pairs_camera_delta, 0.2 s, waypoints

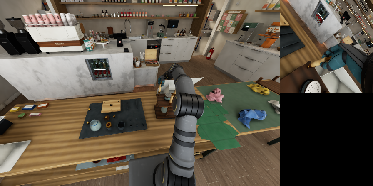R 175 -68 774, 0 75 66, -34 -62 70, 11, tips 13 28 104, 20 51 105, 6 51 105. Base. Head -9 41. Camera 1571, 0 -75 -66

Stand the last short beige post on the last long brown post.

position x=+1 y=+5 z=+7 rotation rx=+0.0 ry=-0.4 rz=-0.4 grip=-11 thumb thumb_x=+1 thumb_y=+11 thumb_z=-3 index index_x=-1 index_y=-6 index_z=-2 middle middle_x=+0 middle_y=-5 middle_z=-2 | base forward=+0 left=-1 turn_left=+0.0 | head pan=+0.1 tilt=+0.0
